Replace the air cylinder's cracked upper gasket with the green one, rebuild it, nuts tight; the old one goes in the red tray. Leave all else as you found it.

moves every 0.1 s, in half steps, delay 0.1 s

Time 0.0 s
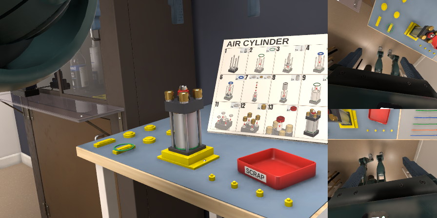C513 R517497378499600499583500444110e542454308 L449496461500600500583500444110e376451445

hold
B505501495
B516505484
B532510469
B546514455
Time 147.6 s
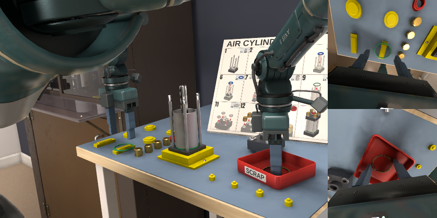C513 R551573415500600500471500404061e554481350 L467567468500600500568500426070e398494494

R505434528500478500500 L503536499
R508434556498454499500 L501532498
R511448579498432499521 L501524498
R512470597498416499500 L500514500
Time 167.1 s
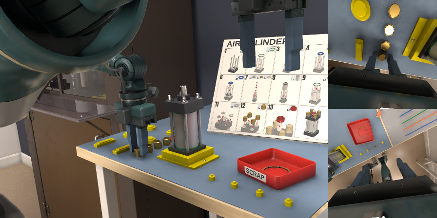C513 R538517381500600500548500412078e548462306 L478575457500600500568500426031e414500492

hold
L500500500500500500494
hold
L500500500500500500494
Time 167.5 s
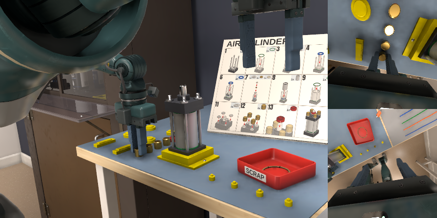C513 R538517381500600500548500412078e548462306 L478575457500600500568500426021e414500492

hold
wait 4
L500484500
L500466500
L500436500
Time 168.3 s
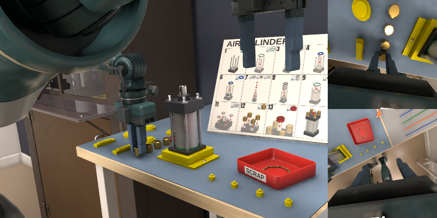C513 R538517381500600500548500412078e548462306 L478573457500600500568500426021e414500492

L500414500
L501394498
L501386498500498500500
L503382497498484499500
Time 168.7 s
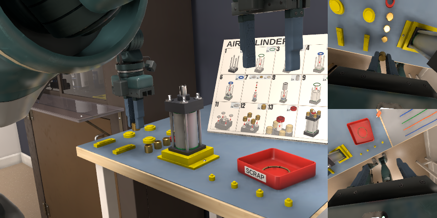C513 R538517381500600500548500412078e548462306 L478555457500600500568500426021e413493493

L506386496498464499500
L511406494500434500500e514450497
L517428492500410500500e522456494
L518450493500396500500e522470494
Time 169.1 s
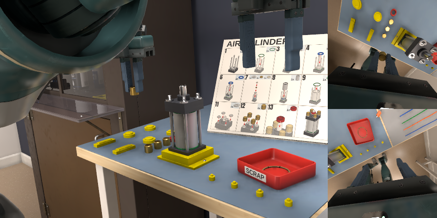C513 R538517381500600500548500412078e548462306 L480533456500600500588500453021e413482493

L519464491500392500500e522478494
R500500500 L519476491500392500500e519482495
L519484491501394498500e518482495
L518490493499394497500
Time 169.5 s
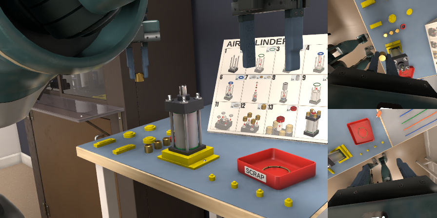C513 R538517381500600500548500412078e548463306 L484526454499600500596500527021e418477492

L517494492499394497500
L517496492500394500500
L519496491500394500500
L519498491500394500500e518486493
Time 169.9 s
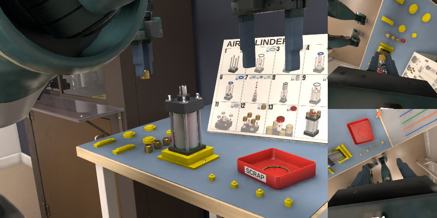C513 R538517381500600500548500412078e548463306 L487525452500600500551500586021e422475491

L519500491501394498500e517482492
L517500490501394498500
L519500491501394498500
L518500493500394500500
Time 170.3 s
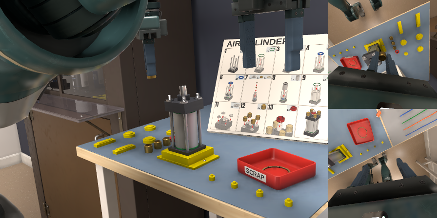C513 R538517381500600500548500412078e548463306 L491525450500600500478500598021e426472489

L518500493500394500500
L517498490501394498500
L517498490501392498500e516480489
L517500490498392499500
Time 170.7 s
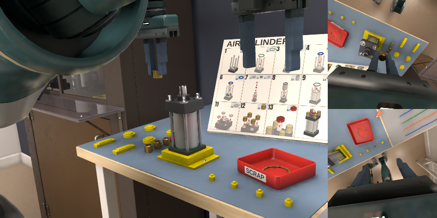C513 R538517381500600500548500412078e548463306 L495525449500600501417500556021e429470487

L519500491498394499500
L517500492500394500500
L517502492500398500500
L514520493500414500500
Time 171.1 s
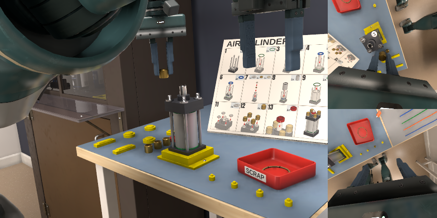C513 R538517381500600500548500412078e548463306 L498525447500600500402500483021e433467485

L513538495500436500500
L507544499500464500500
L503536499
L498520499501498498500
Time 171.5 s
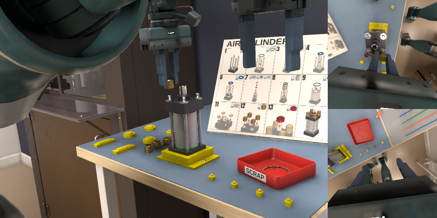C513 R538517381500600500548500412078e548463306 L501532446499600500416499446021e436468484

hold
hold
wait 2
L500504500500502500500
L499508502500506500500
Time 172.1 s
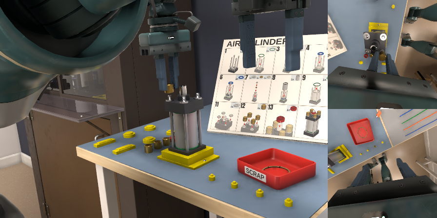C513 R538517381500600500548500412078e548463306 L500534446500600500416500446021e436469484

L499512502499520502500
L500512500499532502500
L500512500500538500500
L500510500501536498500
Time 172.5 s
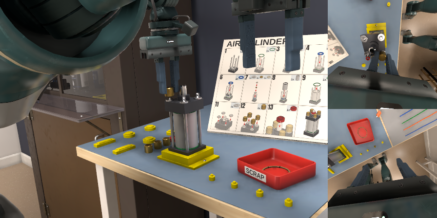C513 R538517381500600500548500412078e548463306 L500536446500600500408499461021e436471485

L500506500500522500500
hold
hold
L500502500500546500500
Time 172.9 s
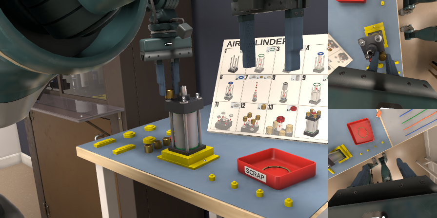C513 R538517381500600500548500412078e548463306 L500537446500600500404500473021e436472485

L500502500500592500500
L500502500500614500500e499506502
L500502500500614500500
L500502500500614500500
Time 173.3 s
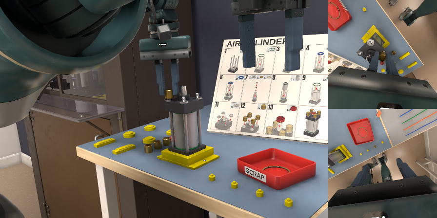C513 R538517381500600500548500412078e548463306 L500537446500600500406500534021e436473485

L502500501499616502500
L502500501501616503500
L503500499500616500500
L503500499500616500500
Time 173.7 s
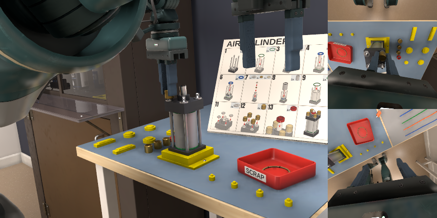C513 R538517381500600500548500412078e548462306 L500537446499600500461500592021e436475485

L503500499500616500500e500502500
L503500499500614500500
L503500499498614499500
L503500499498616499500
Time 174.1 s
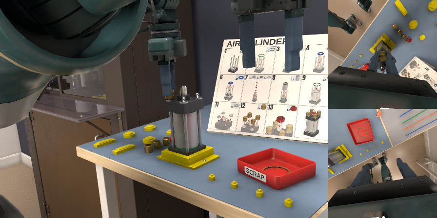C513 R538517381500600500548500412078e548463306 L500537446499600500541500591021e436476485

L503500499500616500500
L503500499500616500500
L503500499499614502500
L501500498499614502500e503502499
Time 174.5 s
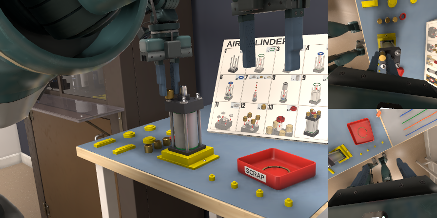C513 R538517381500600500548500412078e548463306 L500537446500600500595500532021e436478486

L501500498499616502500
L501500498498616499500
L500500500497614501500
L500500500499616502500
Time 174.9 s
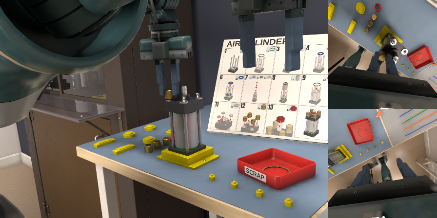C513 R538517381500600500548500412078e548463306 L500537446500600500588500453021e436479486

L501500498499616502500
L501500498500616500500e500500500
L501500498500614500500
L501500498500616500500
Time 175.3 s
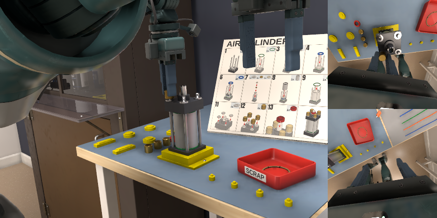C513 R538517381500600500548500412078e548463306 L500537446500600500525500403021e436480486

L500500500500608500510
L500500500500570500506
L500500500500520500500
L502500501500458500500
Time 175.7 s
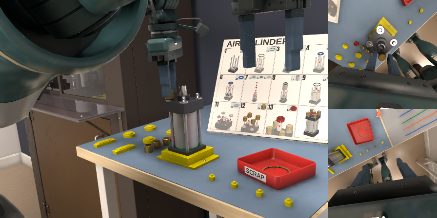C513 R538517381500600500548500412078e548463306 L500537446500600500465500406027e436481486

L500500500500412500500
L500500500500388500500e503490497
L500498500500384500500
L500498500500384500500
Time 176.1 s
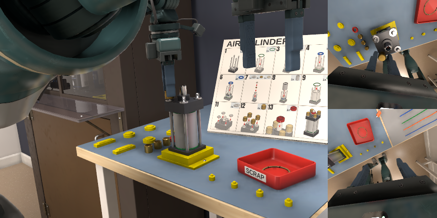C513 R538517381500600500548500412078e548463306 L501537446500600500525500403027e436480486

L500500500500384500500
L500500500501384498500
L500500500501384498500
L499500502500384500500e497492501
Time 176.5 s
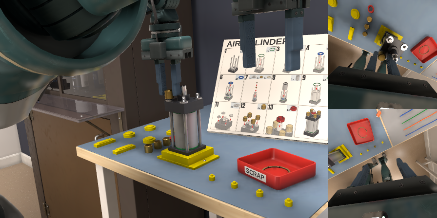C513 R538517381500600500548500412078e548463306 L501537446500600500588500453027e436479486

L499500502500384500500
L499500502501384498500
L500500500501384498500
L500500500500384500500
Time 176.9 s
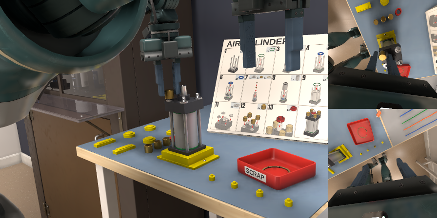C513 R538517381500600500548500412078e548462306 L500537446500600500594500533027e436478486

L500500500500384500500e501488498
L500500500500384500500
L501498498501384498500
L500500500501384498500
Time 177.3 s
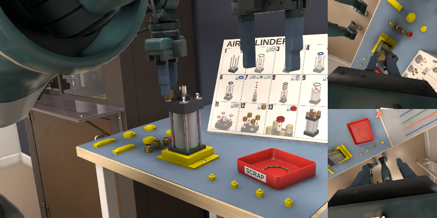C513 R538517381500600500548500412078e548463306 L500537446500600500539500592027e436476485

L500500500501384498500
L500500500500384500500
L500500500500384500500e498486499
L500500500500384500500
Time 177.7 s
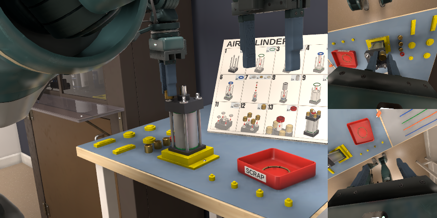C513 R538517381500600500548500412078e548463306 L500537446500600500459500591027e436475485

L500498500501384498500
L498500499501384498500
L500500500500384500500
L500500500500384500500
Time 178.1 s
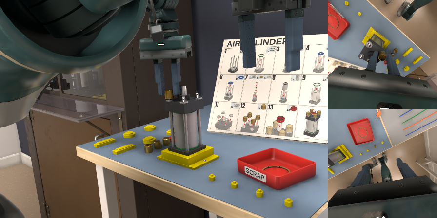C513 R538517381500600500548500412078e548462306 L500537446500600500405500531027e436473485

L500500500500384500500e499484497
L500500500501384498500
L500498500501392498500
L501498498500430500500
